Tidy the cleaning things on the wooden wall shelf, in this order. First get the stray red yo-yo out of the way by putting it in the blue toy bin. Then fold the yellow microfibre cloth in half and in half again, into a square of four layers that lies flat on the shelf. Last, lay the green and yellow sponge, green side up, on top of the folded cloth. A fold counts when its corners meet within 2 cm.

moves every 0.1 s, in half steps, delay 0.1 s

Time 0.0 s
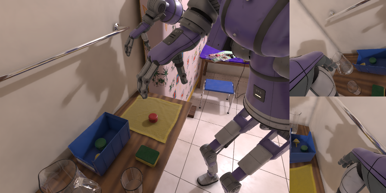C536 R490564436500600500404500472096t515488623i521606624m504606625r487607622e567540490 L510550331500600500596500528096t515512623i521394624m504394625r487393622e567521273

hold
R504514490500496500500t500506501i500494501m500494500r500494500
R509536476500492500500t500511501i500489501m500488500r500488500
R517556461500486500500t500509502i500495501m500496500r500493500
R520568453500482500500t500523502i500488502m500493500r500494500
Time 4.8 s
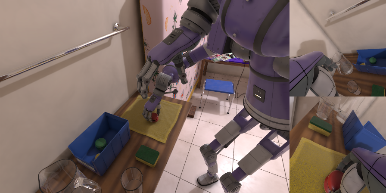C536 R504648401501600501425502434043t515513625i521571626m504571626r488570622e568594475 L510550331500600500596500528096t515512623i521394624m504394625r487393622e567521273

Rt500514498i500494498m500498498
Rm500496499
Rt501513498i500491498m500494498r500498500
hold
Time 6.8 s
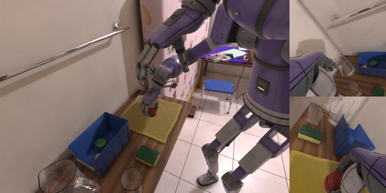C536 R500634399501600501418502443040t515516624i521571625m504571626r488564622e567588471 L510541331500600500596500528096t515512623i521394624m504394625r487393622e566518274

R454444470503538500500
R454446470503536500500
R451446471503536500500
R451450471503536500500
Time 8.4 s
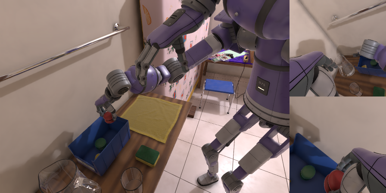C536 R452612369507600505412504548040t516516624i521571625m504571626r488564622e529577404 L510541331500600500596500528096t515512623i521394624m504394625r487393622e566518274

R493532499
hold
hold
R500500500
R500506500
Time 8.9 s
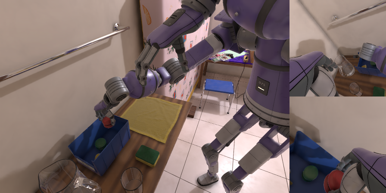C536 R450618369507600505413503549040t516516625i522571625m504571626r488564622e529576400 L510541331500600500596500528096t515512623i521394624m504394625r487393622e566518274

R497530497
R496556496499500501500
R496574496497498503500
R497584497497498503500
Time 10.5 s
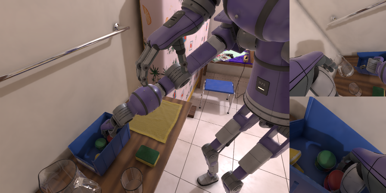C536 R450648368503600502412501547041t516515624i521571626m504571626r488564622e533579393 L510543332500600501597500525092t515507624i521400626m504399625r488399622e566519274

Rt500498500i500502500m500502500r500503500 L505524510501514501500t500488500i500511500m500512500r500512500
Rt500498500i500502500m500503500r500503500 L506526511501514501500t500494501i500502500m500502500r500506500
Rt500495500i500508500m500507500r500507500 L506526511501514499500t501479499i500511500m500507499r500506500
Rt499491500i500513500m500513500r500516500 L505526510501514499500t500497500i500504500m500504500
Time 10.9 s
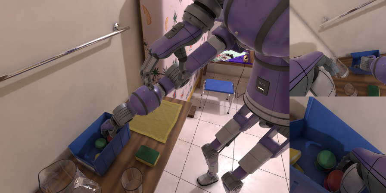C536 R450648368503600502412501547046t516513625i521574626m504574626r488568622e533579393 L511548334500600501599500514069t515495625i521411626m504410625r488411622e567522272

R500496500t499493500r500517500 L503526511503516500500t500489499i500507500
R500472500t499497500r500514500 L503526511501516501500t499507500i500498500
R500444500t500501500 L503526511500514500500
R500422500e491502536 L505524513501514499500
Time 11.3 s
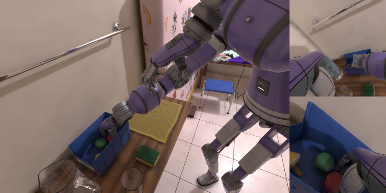C536 R449643368502600502412501547065t515506625i521586626m504586626r488586622e533580395 L512554337500600502600500502056t515487624i521416626m504414625r488414622e567527270

R500408500t500501500 L503524511503516500500
R500400500 L500526511503516500500
R503400503 L500526511501514499500
R519418523500498503500 L502524513500514500500
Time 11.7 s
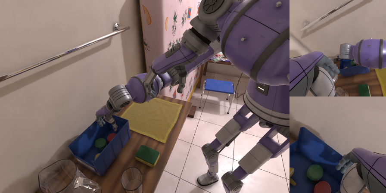C536 R450623368502600502412501547064t515507625i521586626m504586626r488587622e531579402 L512560339501600504600499491062t515491624i521415626m504415625r488414622e568531269

R540444545502496507500 L500526514501516501500
R556474563505496510500 L500526514503516500500
R566494573503494511500 L499526513503516500500
R571510577503494511500e549550603 L498528514500514500500
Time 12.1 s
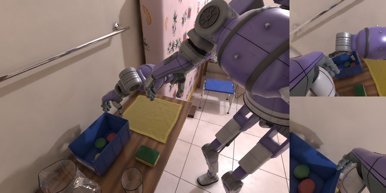C536 R459612378495600504411494545064t515507625i521586626m504586626r488587622e533586415 L513565342502600505598499479062t515492624i521415626m504415625r488414622e568535269

R568518577505496510500e552538600 L498534517500512500500
R566528576502498504500 L492548526503510500500
R565534574500500497500 L487564534503508500500
R561540573497502494500 L480576545503506500500
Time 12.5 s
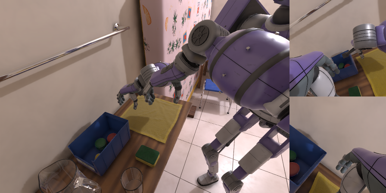C536 R474616395489599505410488542064t515507625i521586626m504586626r488587622e545595436 L511574347502600505596500470062t515492624i521415626m504415625r488414622e567540270

R561544573497502494500 L472584551503506500500
R561546573500502494500 L468586555503508500500
R559544572500502494500e565492577 L464582554501508501500
R559544569497502494500e565484577 L464582551501508501500
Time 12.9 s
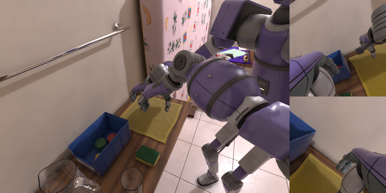C536 R487625411493600503410492543064t515507625i521586626m504586626r488587622e559598453 L505593359503600507594499465062t515492624i521415626m504415625r488414622e561550277

R560544570497502494500 L464584554503508500500
R559544569 L464582554503506500500
R559546569498500496500 L464584554501506501500
R552550559498502496500 L464586554501508501500
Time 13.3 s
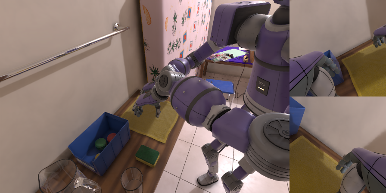C536 R501635426496600502410495544064t515507625i521586626m504586626r488587622e574593469 L497611370504600508592499460062t515492624i521415626m504415625r488414622e556560289

R540550548498502496500 L465586552503508500500
R527544533 L468586549
R516534521500500497500 L472586548503502503500
R507518510 L477582542
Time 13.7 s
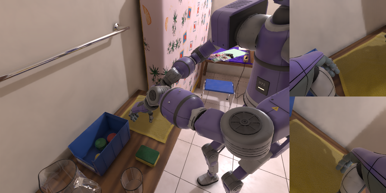C536 R509645435498600500410498544064t515507625i521586626m504586626r488587622e585588477 L490630382505599509589499455062t515492624i521415626m504415625r488414622e553569304

L481574535
R500500500 L485558527
L491540519
L496522510
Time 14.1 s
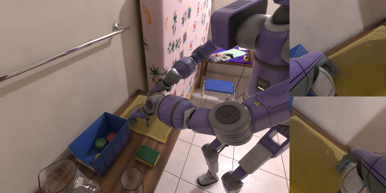C536 R509647436499600500410499544064t515507625i521586626m504586626r488587622e586588478 L486645389504599510589500455062t515492624i521415626m504415625r488414622e554576318

hold
hold
hold
R500508500500502500500 L497506500
R501518499 L497516500
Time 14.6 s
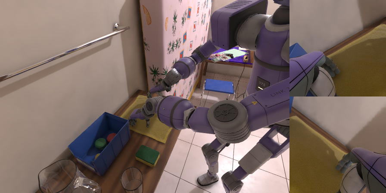C536 R509647436499600500410499544064t515507625i521586626m504586626r488587622e586588478 L486647390504599510589501455062t515492624i521415626m504415625r488414622e554577321

R501522499 L500520500
R500520500 L500520500
R500516500 L501516501
R500510500 L501510501
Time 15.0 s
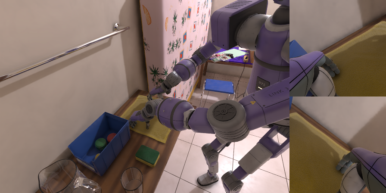C536 R509651436499600500411499545064t515507625i521586626m504586626r488587622e587590476 L486651390504599510589501455062t515492624i521415626m504415625r488414622e555578323

R500510500 L501510501
R500508500t500501500m500501500
Ri500501500
Rt501501500 Lt501499500
Lm500499501
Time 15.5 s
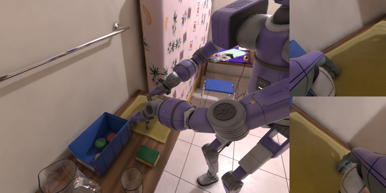C536 R509651436499600500411499545065t514507624i521586625m504586625r488587622e587590476 L486651390503599510589501455062t514492624i521415626m504415625r488414622e555578324

Rt501501500
Lt502499500
Rt501506500i500496500m500495500r500495500 Lt501494500i500504500m500505501r500505500
hold
Ri500495500 Li500505500r500505500
Rt500506500i500495500m500495500r500495500 Lt500495500i500505500m500505500r500505500
Ri500495500m500495500r500495500 Lt500495500i500505500m500505500r500505500
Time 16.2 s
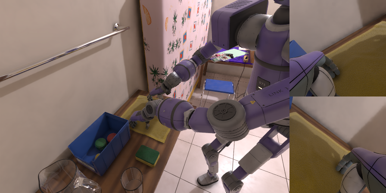C536 R509651436499600500411499545060t515508624i521583625m504583625r488583622e587590476 L486651391503599510589502455056t515489624i521419626m504418625r488419622e555578324

Ri500495500m500495500r500495500 Li500505500m500505500r500505500
Rt501506500i500495500m500495500r500495500 Lt500495500i500505500m500505500r500505500
Ri500495500m500495500r500495500 L501508499499500499500i500505500m500505500r500505500
Rt501506500i500495500m500495500r500494500 Lt500495500i500506500r500505500
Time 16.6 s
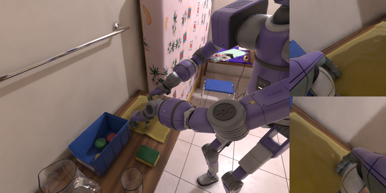C536 R509651436499600500411499545053t514510624i521579626m504578625r488577622e587590476 L486651391503599510589502455049t515487624i521424626m504422625r488424622e555578324

Ri500495500m500495500r500494500 Lt500495500i500506500m500504501r500505500
Rt500506500i500494500m500495500r500494500 Lt500495500i500506500m500504501r500505500
Ri500494500m500495500r500494500 Lt500495500i500506500m500504501r500505500
Rt500506500i500494500m500495500r500494500 Lt500495500i500506500m500505500r500505500
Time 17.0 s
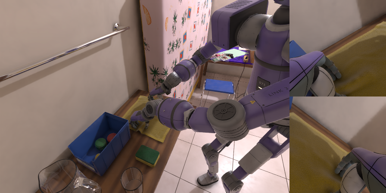C536 R509651436499600500411499545045t515513624i521574626m504573625r488570622e587590476 L486651391503599510589501455040t515484624i521430626m504427625r488430622e555578324

Ri500494500m500496500r500494500 Lt500495500i500507499m500505500r500505500
Rt501506500i500494499m500496500r500494500 Lt500495500i500507499m500505500r500506500
Rt501506500i500494499m500496500r500494500 Lt500494500i500506500m500504501r500506500
Rt501506500i500494500m500496500r500494500 Lt500494500i500505500m500504501r500506500
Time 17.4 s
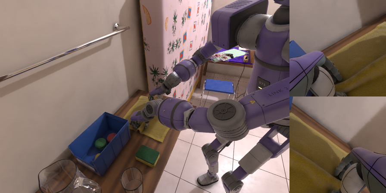C536 R509651436499600500411499545036t514517624i521567626m504568625r488562622e587590476 L486651391503599510589501455030t515480624i521437625m504433625r488436622e555578324

Rt500506500m500496500r500494500 Lt500494500i500505500m500504501r500506500
Rt500507500i500496500m500496500r500494499 Lt500493500i500506500m500505501r500506500
Rt500507500i500494500m500496501r500494499 Lt500493500i500506500m500505500r500506500
Rt501507500i500494500m500496501r500494500 Lt500493500i500506500m500505500r500506499
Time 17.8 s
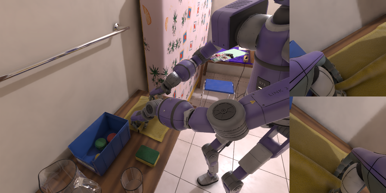C536 R509651436499600500411499545027t514520624i521562626m504563625r488555622e587590476 L486651391503599510589501455019t515475625i521443626m504439625r488443622e555578324

Rt501508500i500494500m500495500 Lt500493499i500507499m500505500r500506499
Rt501508500i500493500m500494500r500495500 Lt500492499i500507498m500504500r500506500
Rt500508500i500493500m500495500 Lt500493499m500504500r500505500
Rt500509499i500493499m500495500 Lt500494500m500504501
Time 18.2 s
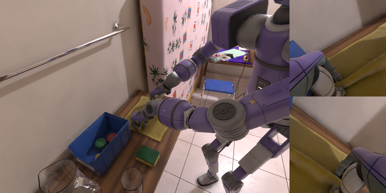C536 R509651436499600500411499545016t515526625i521556626m504557625r488549622e587590476 L486651391503599510589501455006t515469625i521450626m504446625r488450622e555578324

Rt500509499i500493498m500495500 Lt500499500
Rt500508499m500495500 Lm500504500
Rt500503500m500495500 L500510497m500505500
Rt501511497i499495498m500498499 Lt502479494i499508497m500504498
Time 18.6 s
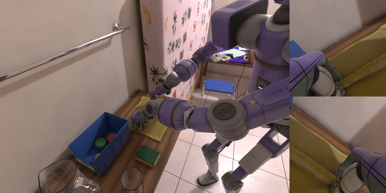C536 R509651436499600500411499545004t514531625i521550625m504551626r488547622e587590476 L486651391503599510589501455004t515469625i521450625m504450625r488453622e555578324

Rt503528489i498485493m501493496 Lt504463484i498517491m501507495
Rt506543478i497476487m501489493 Lt507452473i498524486m501511492
Rt507546474i497473485m501487492 Li497525486
Ri495474486
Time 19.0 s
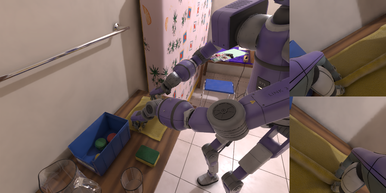C536 R509651436499600500411499545000t515534624i522549625m505549625r488547622e587590476 L486651391504599510589501455000t516465625i521450625m505451624r488453622e555578324

Ri496474485m498488493 Lt506455474
Ri496473485m499487493 Li497526486
Rt507545474i496473484
Li497527485m501513493
Rm500486492 Lt506454473i497527485
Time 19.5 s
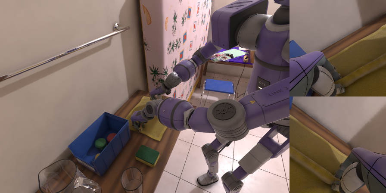C536 R509651436499600500411499545000t515535624i521549625m506549625r488547622e587590476 L486651391503599510589501455000t515465624i521450625m505451624r488453622e555578324

R500498503 L500498497
R499482504501502501500 L499482499501500501500
R493458504503500506500 L493458502502500504500i497528485
R489438506504500507500 L487438505503500506500m502511494
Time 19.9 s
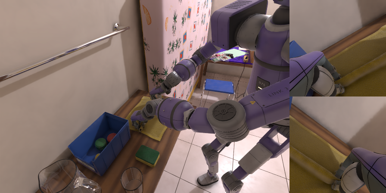C536 R509650436498600501411498546000t515536624i522550625m503548625r488547622e587590476 L486649390503599510589502455000t515464624i521450626m503452624r488453622e554578322

R483428509504500507500 L482428508504500507500
R475422512504500507500e477470519 L475422512506500508500
R468422514504500507500e471468517 L468422514503500508500m501512493
R462424517504500507500e471472514 L464426515503500508500
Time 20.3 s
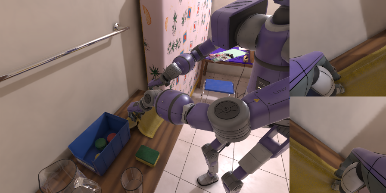C536 R505634438493600504411492545000t515536624i522550625m503549625r488547622e584585480 L482634392497599513589508455000t516465624i521450626m505452624r488453622e552572319

R461428518503500508500e473474511 L460428517504500507500
R462432517503500508500e475476509 L462434517504500507500
R467442515504500507500e476480505 L467442515503500508500
R475458512504500504500e482484505 L473458511
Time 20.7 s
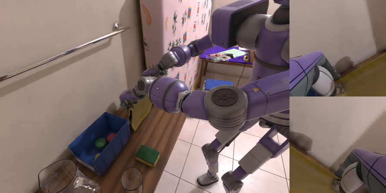C536 R496618442487599507412485545000t515536624i522550626m503549625r488547622e578579482 L473618396492598516588515455000t515465624i521450626m504452624r488453622e548564322

R483472509503500503500 L483472506503500503500t506454473
L494488503501500501500
hold
R500500500
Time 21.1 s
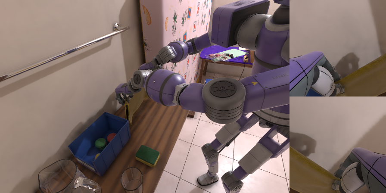C536 R493611444484598508412482545000t515536624i522550626m503549625r488547622e575576483 L469611398489598517588517455000t515465624i521450626m504452624r488453622e547561324

hold
hold
hold
hold
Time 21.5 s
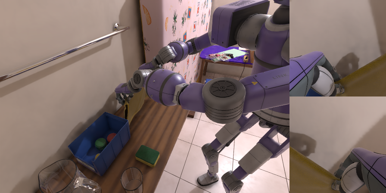C536 R493611444484598509412482545000t515536624i522550626m503549625r488547622e575576483 L469611398489598517588517455000t515465624i521450626m504452624r488453622e547561324

hold
hold
hold
hold
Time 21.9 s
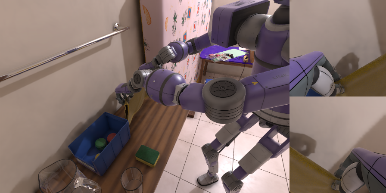C536 R493611444484598509412482545000t515536624i522550626m503549625r488547622e575576483 L469611398489598517588517455000t515465624i521450626m504452624r488453622e547561324

hold
hold
hold
hold
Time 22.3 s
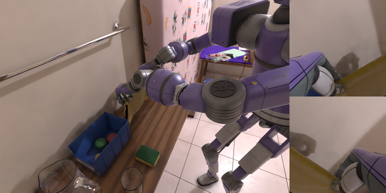C536 R493611444484598509412482545000t515536624i522550626m503549625r488547622e575576483 L469611398489598517588517455000t515465624i521450626m504452624r488453622e547561324

hold
hold
hold
hold
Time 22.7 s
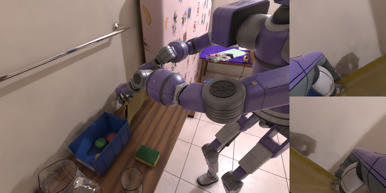C536 R493611444484598509412482545000t515536624i522550626m503549625r488547622e575576483 L469611398489598517588517455000t515465624i521450626m504452624r488453622e547561324

hold
hold
hold
hold
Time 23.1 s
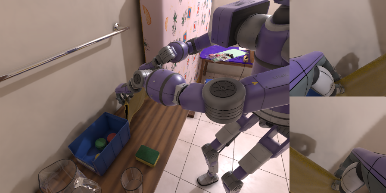C536 R493611444484598509412482545000t515536624i522550626m503549625r488547622e575576483 L469611398489598517588517455000t515465624i521450626m504452624r488453622e547561324

hold
hold
hold
hold
